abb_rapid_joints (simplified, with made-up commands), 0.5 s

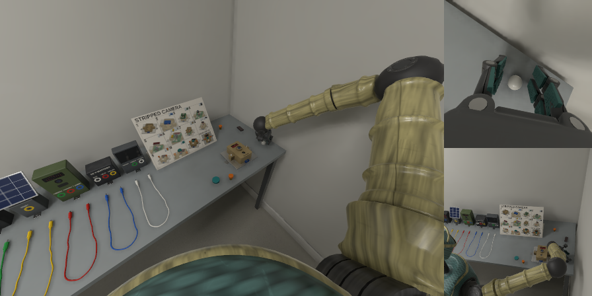R joints 123 45 27 102 64 56 114, 814 -485 35, 39 -44 -81, -75 -66 0, 54. Torso joints 597. Base. Head -14 42. Camera 131 -21 652, 72 -18 -67, -24 -97 0
MoveAbsJ [123.1,45.3,26.5,102.4,64.3,56.3,113.7], v10, fine, tool0;
g_MoveTo 54.3;
Set_torso [596.9];
Set_base [0.0,0.0,0.0];
Set_head [-14.0,42.0];

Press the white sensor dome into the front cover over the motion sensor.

MoveAbsJ [123.0,45.2,26.6,102.3,64.4,56.3,113.7], v10, fine, tool0;
g_MoveTo 13.4;
Set_base [0.1,0.0,0.0];
